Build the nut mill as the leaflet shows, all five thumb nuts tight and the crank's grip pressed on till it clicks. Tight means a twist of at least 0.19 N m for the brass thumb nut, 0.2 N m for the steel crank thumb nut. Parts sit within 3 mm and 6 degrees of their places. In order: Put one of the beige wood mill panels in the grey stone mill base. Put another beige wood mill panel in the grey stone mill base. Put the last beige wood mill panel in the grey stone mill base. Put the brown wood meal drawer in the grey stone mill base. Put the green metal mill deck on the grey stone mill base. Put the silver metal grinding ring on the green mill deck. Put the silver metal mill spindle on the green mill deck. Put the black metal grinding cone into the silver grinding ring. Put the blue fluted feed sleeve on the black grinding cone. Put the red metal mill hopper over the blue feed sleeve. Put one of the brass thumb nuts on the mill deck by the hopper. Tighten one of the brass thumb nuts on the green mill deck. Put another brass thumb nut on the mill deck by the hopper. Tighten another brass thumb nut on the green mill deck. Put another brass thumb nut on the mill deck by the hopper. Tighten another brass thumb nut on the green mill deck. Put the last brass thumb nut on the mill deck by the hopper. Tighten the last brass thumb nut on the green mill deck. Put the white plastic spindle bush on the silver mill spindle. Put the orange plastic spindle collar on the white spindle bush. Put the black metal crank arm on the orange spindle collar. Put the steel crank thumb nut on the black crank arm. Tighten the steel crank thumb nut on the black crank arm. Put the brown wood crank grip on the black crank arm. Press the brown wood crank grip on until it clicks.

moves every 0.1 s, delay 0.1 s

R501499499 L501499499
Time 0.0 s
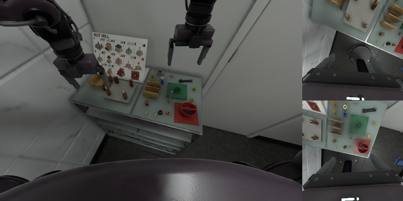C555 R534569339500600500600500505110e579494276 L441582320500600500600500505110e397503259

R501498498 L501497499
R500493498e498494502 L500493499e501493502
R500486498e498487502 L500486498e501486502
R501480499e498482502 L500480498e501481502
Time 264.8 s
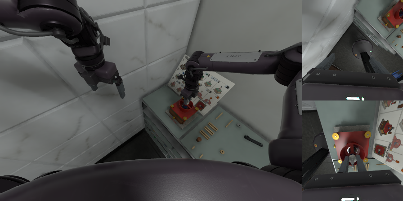C555 R559646343509599489577500564023e594541300 L459582312500600500596500470110e402499262

R500503498
R500501498
R500501499
hold
R500501500
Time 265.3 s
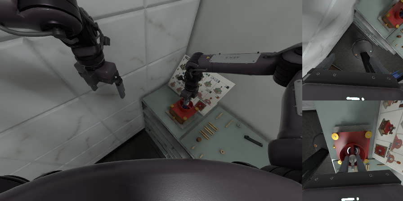C555 R559647343509599489577500564023e593542300 L459582312500600500596500470110e403499262

hold
hold
R499501500
R499501499
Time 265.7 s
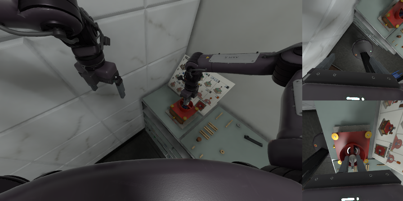C555 R559647344509599489577500564023e593542300 L459582312500600500596500470110e403500263

R499501498
hold
R500499498
R501499498
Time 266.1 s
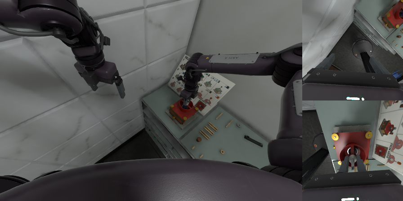C555 R559648343509599489577500564023e593543300 L459582312500600500596500470110e402499262

hold
R501500499
R500501499
R500502499
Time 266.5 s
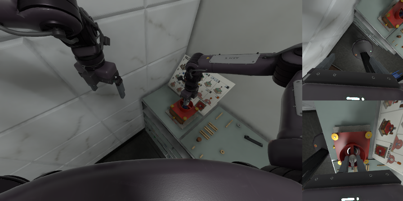C555 R559648343509599489577500564023e594543300 L459582312500600500596500470110e403499262

R500502499500500500510
hold
hold
hold
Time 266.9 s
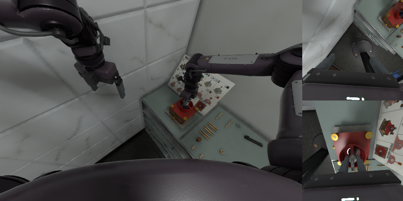C555 R559649343509599489577500564025e593543300 L459582312500600500596500470110e403499262

hold
hold
R499487499e497492500
R498474500e497485499
R497461501
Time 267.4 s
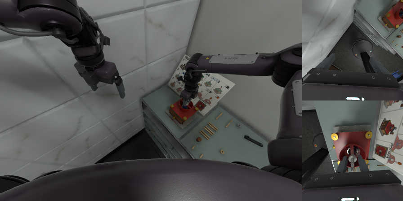C555 R559647343509599489577500564033e593542300 L459582312500600500596500470110e402499262

R497454500
R501458492
R507471482501500500503e513482485
R514492469e523491480
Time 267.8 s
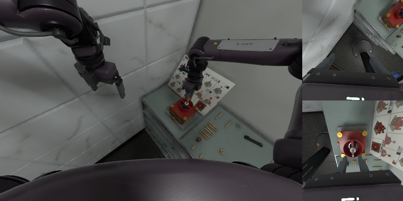C555 R558629343509599489577500564033e596533296 L459582312500600500596500470110e403499262

R518511459501500501500e530503477
R521523453501500502500
R522528452502500502500
R522530452
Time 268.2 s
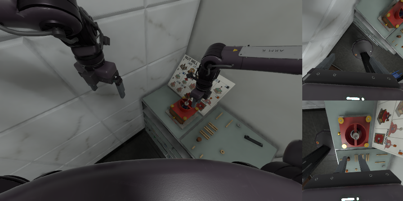C555 R566632327507599492577500564036e609533285 L459582312500600500596500470110e403499262

R520530452501500501500
R519530451502500502500e529531459
R519530451e529536451
R520531452502500501500e522533448 Le502500501
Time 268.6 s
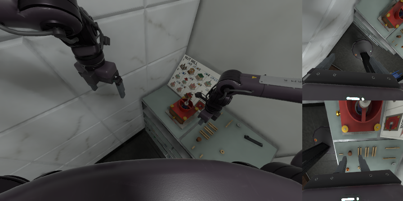C555 R575645306505600494577500564036e623544269 L459582312500600500596500470110e402499263

R520532453502500501500e516525445
R521533453502500501500e510515447
R520533453501500501500e507506449
R519532455502500501500e502498456
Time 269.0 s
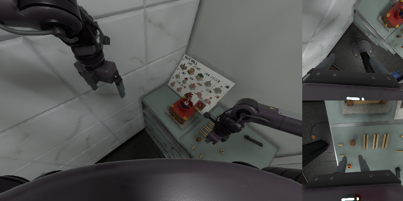C555 R584660286503600497577500564036e631556245 L459582312500600500595500470110e402499263

R519531456502500501500e500490465
R517527461501500501500e499488477
R514521468501500501500e498490485
R509514478502500501500e499492492
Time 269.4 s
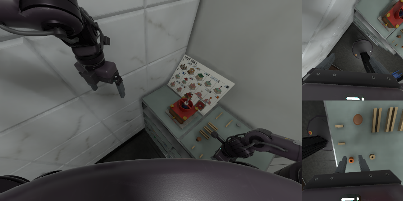C555 R592674268501600499577500564036e631553229 L459582313500600500596500470110e402499263

R505509486e500496498
R501504493e500498502
R499501496e501500504
hold
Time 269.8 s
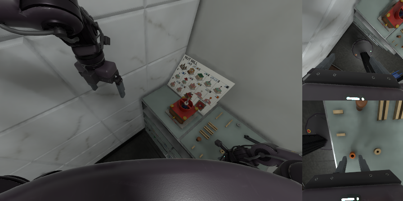C555 R596678261500600500577500564036e631550227 L459582313500600500596500470110e402499263

hold
hold
hold
R499508500
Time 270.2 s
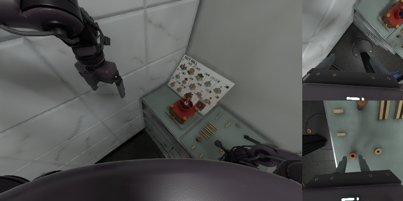C555 R595679261500600500577500564036e631550227 L459582313500600500596500470110e402499263

R499517500
R500517500
R500512500
R499506498
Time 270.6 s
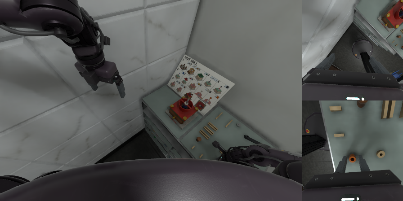C555 R595685262500600500577500564036e631553233 L459582313500600500596500470110e402499263

R499502498
hold
R499499499500500500464
hold
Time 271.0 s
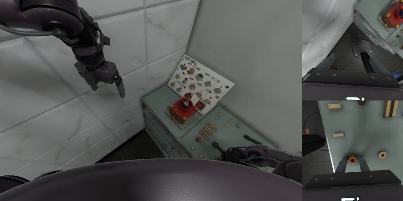C555 R596686261500600500577500564036e631554235 L459582313500600500596500470110e402499263

hold
hold
hold
hold
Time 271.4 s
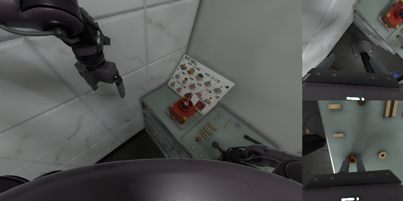C555 R595686261500600500577500564019e631554235 L459582313500600500596500470110e402499263

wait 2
R498487501
R496475505
R491468518500499500500
R484467533
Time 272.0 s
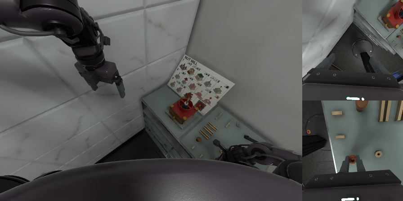C555 R594679263500600500577500564019e631552231 L459582313500600500596500470110e402499263

R480466543499498500500
R478467548
R478467549500498499500
R478466549500498499500
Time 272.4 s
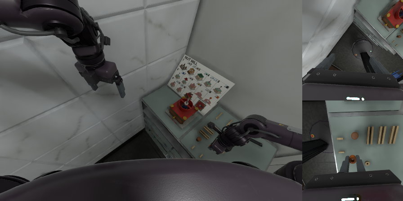C555 R586665283500600500575500566019e631554237 L459582313500600500596500470110e403499263

R477466548500498500500
R477466547500498500500
R477467548
R476469549500498500500
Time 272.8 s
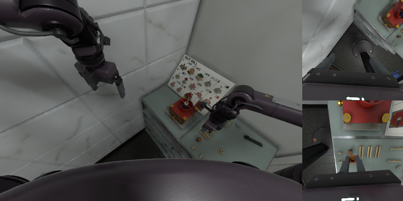C555 R576650304500600500573500568019e629557255 L459582312500600500596500470110e402499263

R476470550e479490550
R476470550500498500500e474477549 Le500501501
R477470549501498499500e469468546
R478473545501498499500e467465540
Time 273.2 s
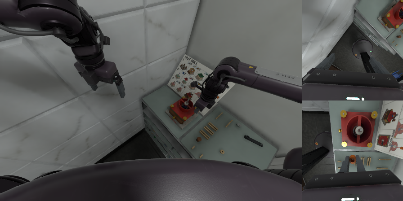C555 R566636326500600500571501570019e620553275 L459582312500600500596500470110e402499262

R482481539e469469531
R485490531501499500500e472476524
R492501517e482490515
R498508505e490496508
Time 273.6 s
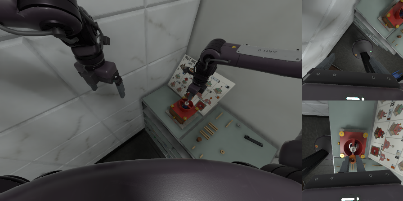C555 R559630342501600500570499571019e607539289 L459582312500600500596500470110e403499262

R501509499
hold
hold
hold
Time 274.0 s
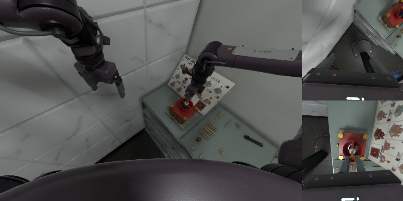C555 R559633343500600501570499571019e605538291 L459582312500600500596500470110e402499262

R499500499
hold
hold
hold
R499509498
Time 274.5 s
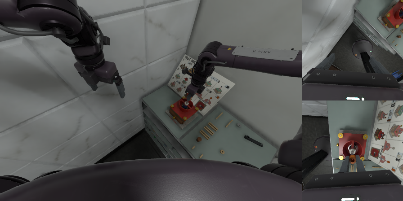C555 R559633343500600501570499571019e605539291 L459582312500600500596500470110e403499262

R499519499
R500519499
R500514499
R500509499
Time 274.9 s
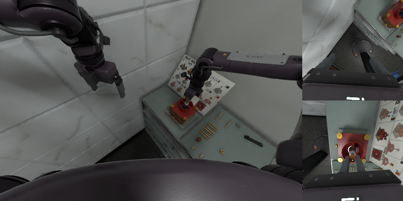C555 R559640343500600500570499571019e604541292 L459582312500600500596500470110e403499262

R500506498
hold
R499500499
hold
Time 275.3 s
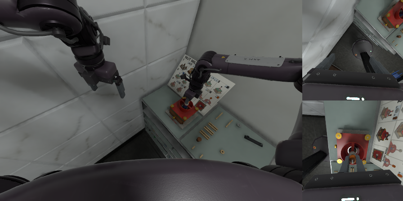C555 R559642343500600501570499571019e604543292 L459582312500600500596500470110e403499262

hold
R500503498
R500507498
R500508499
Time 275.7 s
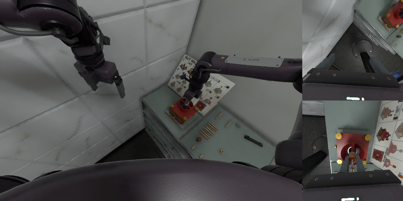C555 R559644343500600500570499571019e604543292 L459582312500600500596500470110e403499262

R500506499500500500510
hold
R499500499
hold
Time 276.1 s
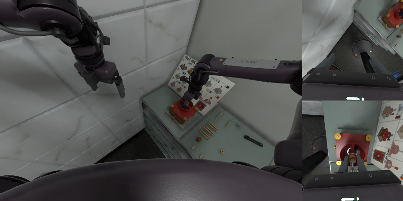C555 R559646343500600500570500571030e604545293 L459582312500600500596500470110e403499262

hold
hold
R500488498
R500475498
R500463499e501483496
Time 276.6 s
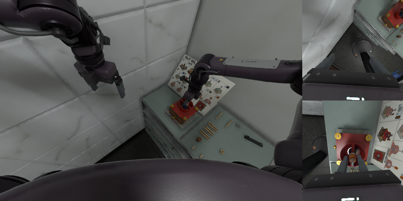C555 R559644343500600500570500571029e604544293 L459582312500600500596500470110e403499262

R501460498e501482495
R511471494500499500500e507488490
R522487488499499500506
R536504483499498500500
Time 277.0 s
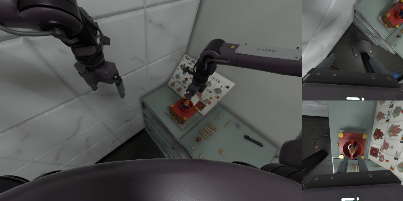C555 R561630342500600501570499572029e607537289 L459582312500600500596500470110e403499262

R547516480500498500500
R552521477500498500500
R551522476500497500500
R550523476500497500500e520512468
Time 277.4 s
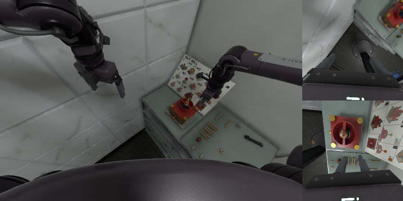C555 R580635334500600500568500574035e618542276 L459582312500600500596500470110e402499262

R549523477500497500500
R549523478
R549524478500498499500
R550524477500497499500e510517473
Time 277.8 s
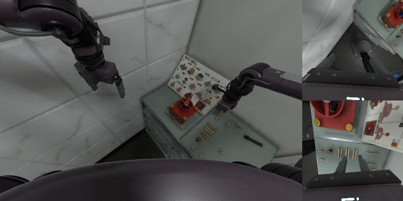C555 R602646325499600500564501577035e627548261 L459582312500600500596500470110e402499263

R549525477
R549525477500498500500
R548525478501497500500
R548526478501497499500
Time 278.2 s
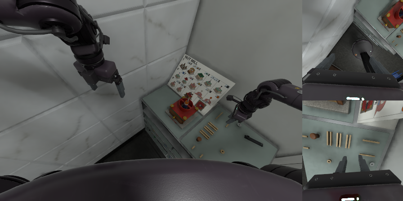C555 R624656316499600500561501579035e630554250 L459581312500600500596500470110e402499263

R548526479500498499500
R548525479500498499500
R546524479501498500500
R540520481501498500500
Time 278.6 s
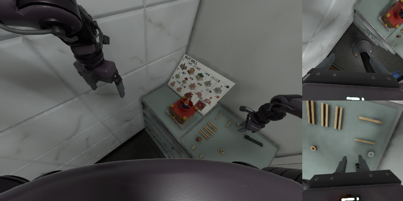C555 R646669306500600500558500581035e630556248 L459581312500600500596500470110e402499263

R532516485500498499500
R522510490e497508510
R512506493
R505503495
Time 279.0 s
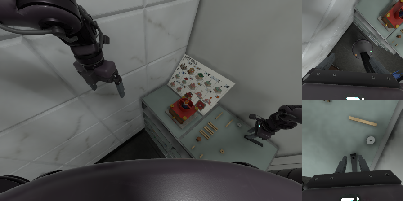C555 R660676300500600500556500583035e629558251 L459581312500600500596500470110e402499263

R501500499
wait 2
R499498499
hold
R500504498500499500500
